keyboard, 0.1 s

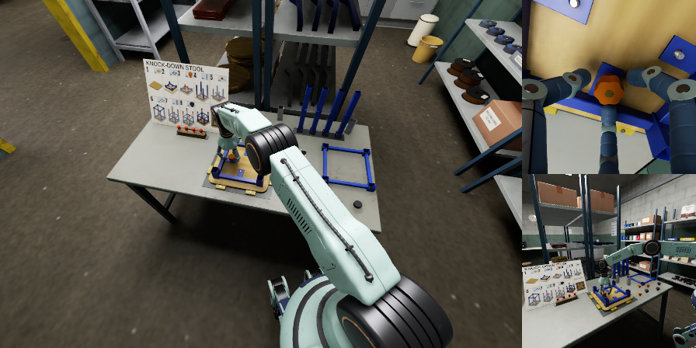R -140 729 578, 0 100 -1, -31 -1 -95, 42, tips 0 -29 147, 26 14 147, -25 14 146. Base. Camera 783, 0 84 55, 100 0 0

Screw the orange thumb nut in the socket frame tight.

> x23
